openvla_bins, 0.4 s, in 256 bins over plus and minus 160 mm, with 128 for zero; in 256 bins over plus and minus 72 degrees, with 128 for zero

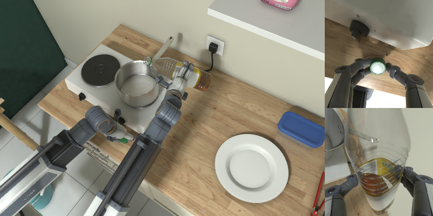R 73 -135 1071, 22 -63 74, 48 -60 -65, 74, tips 0 -46 145, 12 43 146, -12 46 147. L -156 125 1139, 23 37 90, 94 15 -31, 26, tips 0 22 145, 12 -22 146, -12 -22 146. Camera 1067, -7 -51 -86

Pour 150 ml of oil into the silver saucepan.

128 127 128 128 128 128 119 128 128 128 128 128 128 128 128 128 128 129 129 128 128 128 23 128 128 128 128 128 128 128 128 128
